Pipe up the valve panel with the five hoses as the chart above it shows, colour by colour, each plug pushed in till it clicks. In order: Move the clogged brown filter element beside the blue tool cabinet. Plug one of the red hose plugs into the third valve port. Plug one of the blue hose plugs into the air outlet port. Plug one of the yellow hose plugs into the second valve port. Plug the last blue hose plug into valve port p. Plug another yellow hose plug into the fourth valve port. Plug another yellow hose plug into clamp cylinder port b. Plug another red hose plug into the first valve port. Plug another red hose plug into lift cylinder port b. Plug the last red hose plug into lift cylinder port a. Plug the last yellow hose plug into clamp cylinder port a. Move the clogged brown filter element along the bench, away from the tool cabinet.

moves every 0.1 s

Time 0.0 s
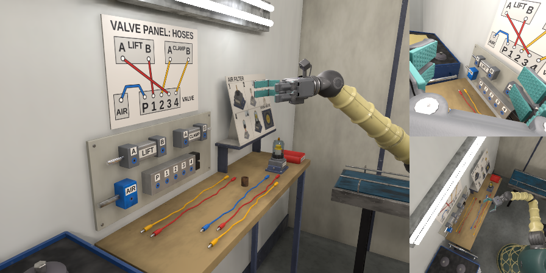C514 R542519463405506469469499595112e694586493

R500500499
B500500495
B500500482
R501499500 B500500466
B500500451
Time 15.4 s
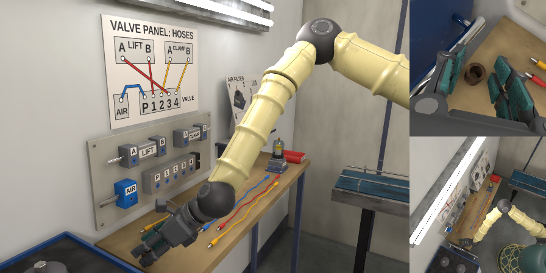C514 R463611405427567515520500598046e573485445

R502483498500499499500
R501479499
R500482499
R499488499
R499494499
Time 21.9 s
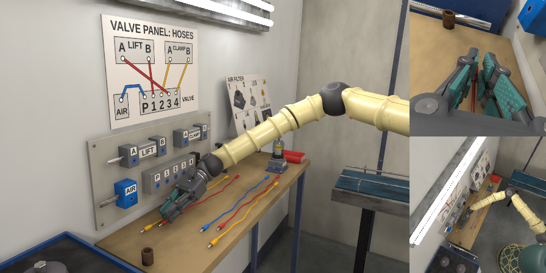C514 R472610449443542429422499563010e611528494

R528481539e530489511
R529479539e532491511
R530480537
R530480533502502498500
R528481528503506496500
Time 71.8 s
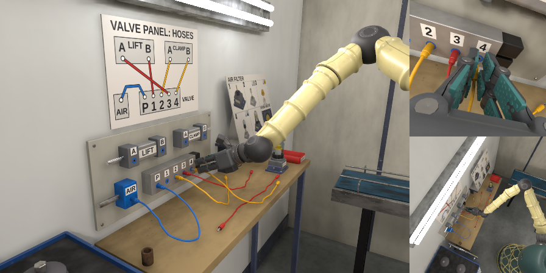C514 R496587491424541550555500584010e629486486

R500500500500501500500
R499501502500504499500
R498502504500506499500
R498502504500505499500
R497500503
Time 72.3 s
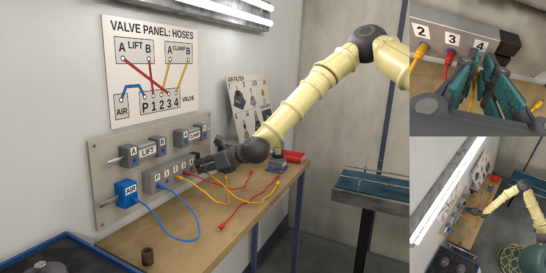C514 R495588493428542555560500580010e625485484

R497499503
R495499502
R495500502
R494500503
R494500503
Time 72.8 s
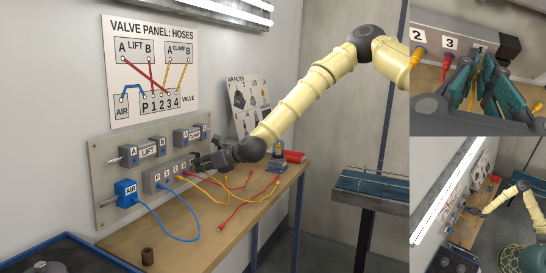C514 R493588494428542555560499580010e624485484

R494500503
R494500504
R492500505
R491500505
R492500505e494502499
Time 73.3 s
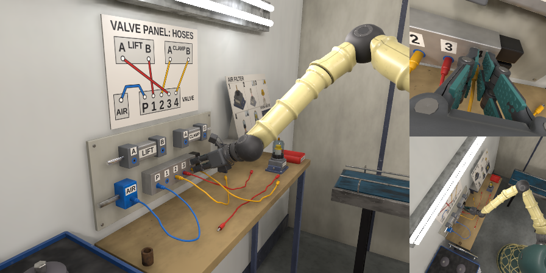C514 R492588495428543555561499580010e623485483

R493500505e495502500
Re497504501
hold
hold
R495500504
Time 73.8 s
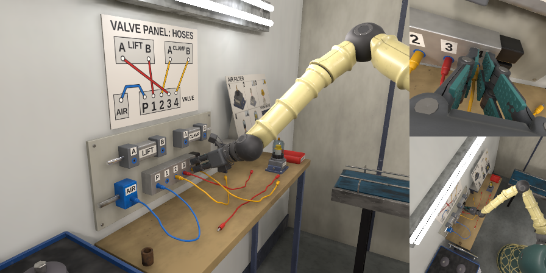C514 R492588495429544555561499580010e622484482

R497500502
R499500501
R501500499
R502500500
hold
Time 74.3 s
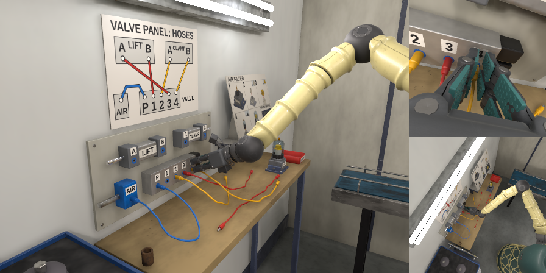C514 R492588495428542555560500580010e623485483

hold
R501500500500501500515
R500500501500501500514
hold
hold
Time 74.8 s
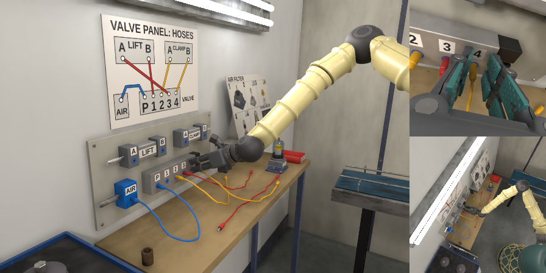C514 R492588496428542555561500579024e623485484

hold
R499500498
hold
hold
hold
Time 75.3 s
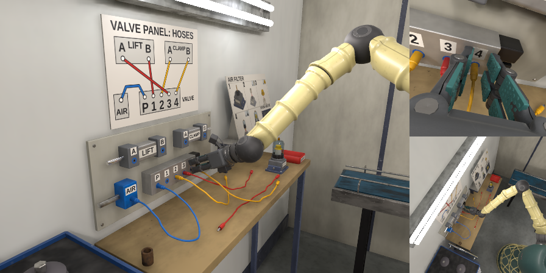C514 R492588495428542555561500579024e623485483

R504492497500501499500
R510484494499503498508
R519477492496507496500e509468483
R527474494493512493500
R534476498492514491500
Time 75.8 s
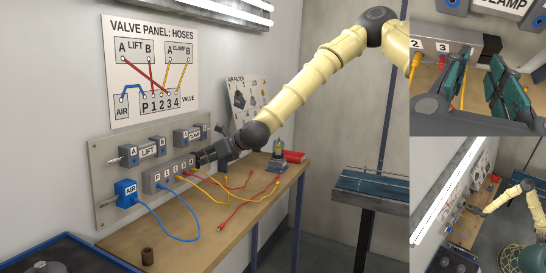C514 R500579493437549560569500573032e627473477

R538482503492516491500
R542490509492517493500
R544495512492517494500
R546501515493518495500e517487494
R548505517494519496500e515491497
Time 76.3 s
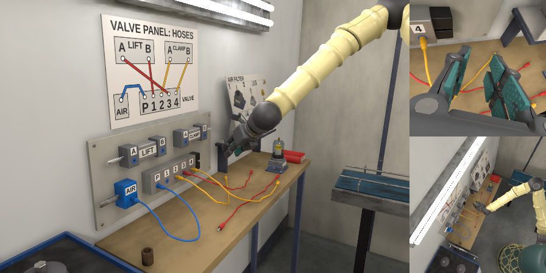C514 R525574499465565568589500546032e637461471

R549510519496520497500
R549514520499520499500
R547517521503520500500
R546519521505520500500
R543521519507519500500
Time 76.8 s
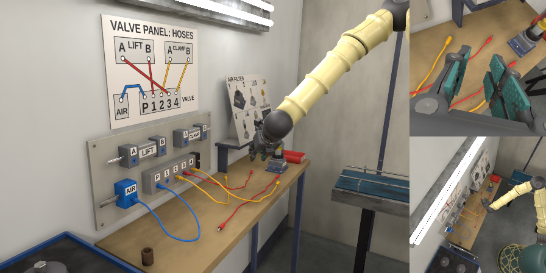C514 R551583511491563577599500512032e643462473

R539522518509518500500
R535524517511518499500
R531526515511517499500
R527528514512516498500
R522528512512514497500
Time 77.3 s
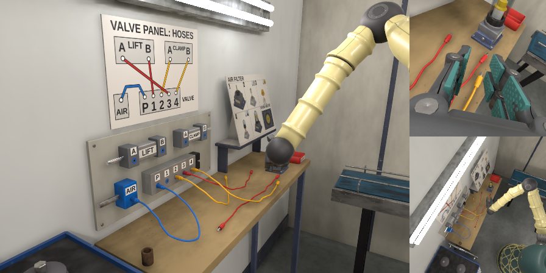C514 R568597519516547587598500481032e630470476

R514526509509510498500
R508520505505506499500
R503510502502503499500
hold
R499500499
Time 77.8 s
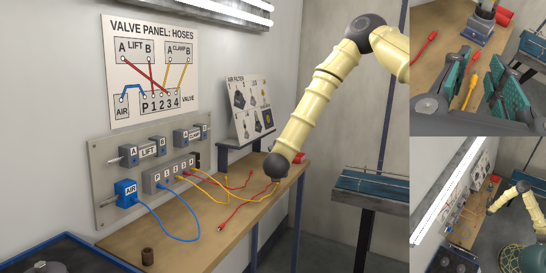C514 R571604522524541588596500474032e620478478

hold
R501501500500500500491
R502507502500501500500
R503513503500502500500
R503518503499502500500
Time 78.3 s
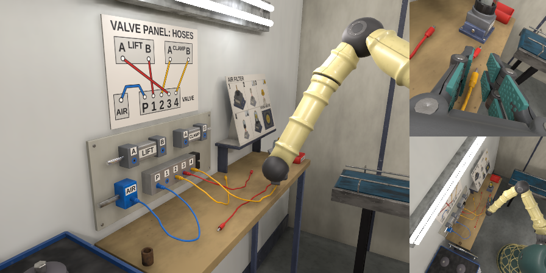C514 R571608523526541587596500472023e619481479

R503519503499502500500
R503515501
R501510500
R500506499
R500505500499500499477
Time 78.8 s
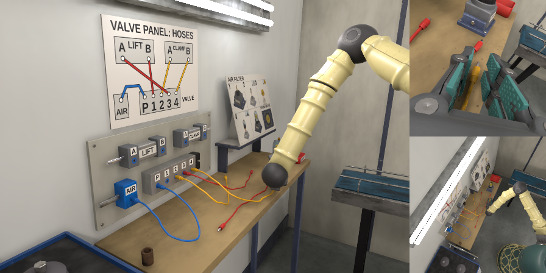C514 R572613523527541587595501470023e617485481

R500505500
hold
R500503500
hold
hold
R501503500
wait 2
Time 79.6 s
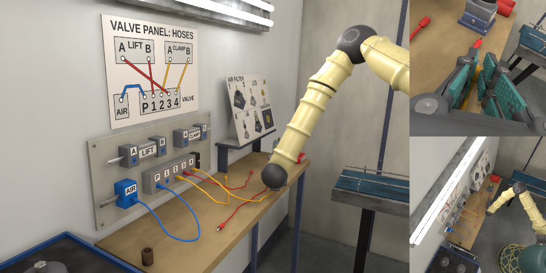C514 R572613523527541587595500470011e616486481

R500495500497498500500
R499486501495495501500e518483497
R497475500493491502500
R493468498491488503500
R489466498490486503500
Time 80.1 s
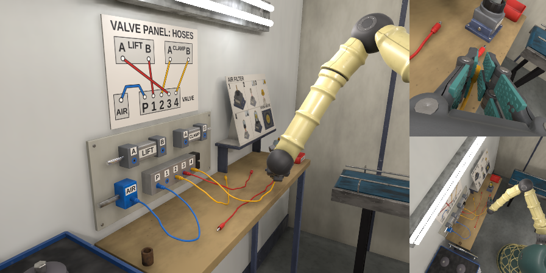C514 R570604523516550585598499482011e629476480

R485469498490485502500
R482471497490484500500
R479470496491484500500
R476470494492483500500
R474472493493483500500e523486492
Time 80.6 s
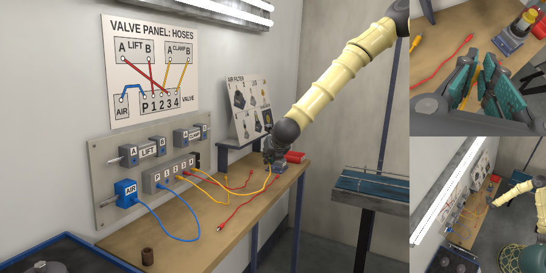C514 R560588521491565576599499513011e650465477

R470473492495482500500
R467474491497481500500
R467475490500481500500
R467476490502482501500
R466478490503482503500
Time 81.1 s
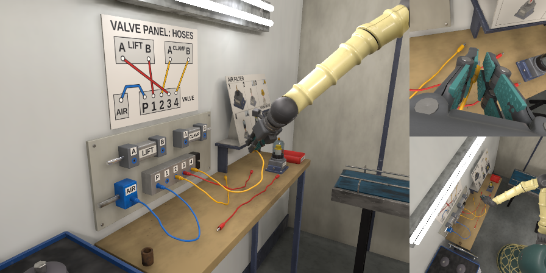C514 R543574516467567566589499545011e656460474

R466481490504482504500
R466483490506483505500
R467484491507483506500
R468486492507484507500
R469487494507485509500
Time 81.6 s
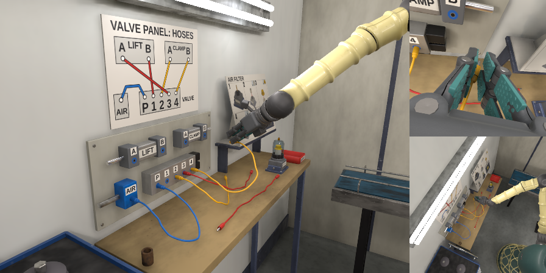C514 R525564511442557558570499571011e658464477

R469490496507485509500
R469494499506486509500
R473498502504491507500
R481500505502495504500
R490501503501498502500
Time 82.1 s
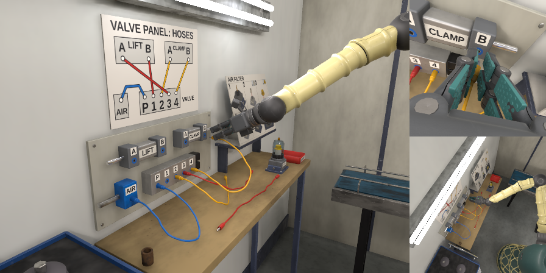C514 R510562511425545549555500584011e657475486

hold
hold
R499500499
hold
hold
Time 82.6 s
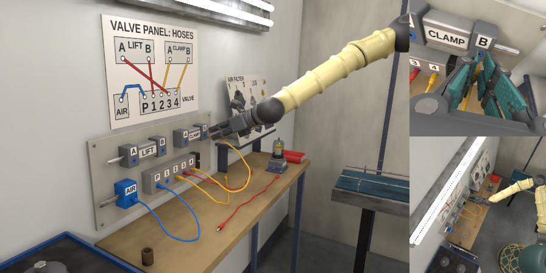C514 R509562511424544549554500584011e657477487

R500499499
hold
R499499499501499501500
R498497500502497503500
R497496502502495504500
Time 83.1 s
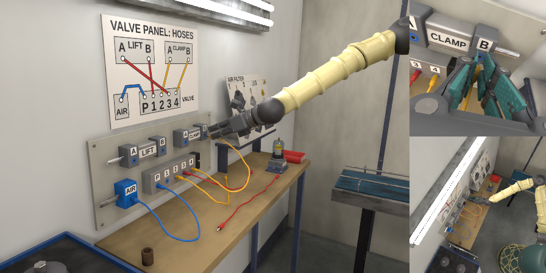C514 R508561511422541547552500585011e658479488

R497497503502496503500
R496498502502497502500
R495498502501499501500
R496499503
R496500503
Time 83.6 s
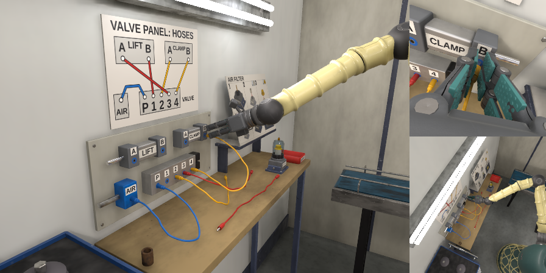C514 R506561512420539545549500587011e660482490

R495499504
R494499504
R494499504
R494499504
R492499504
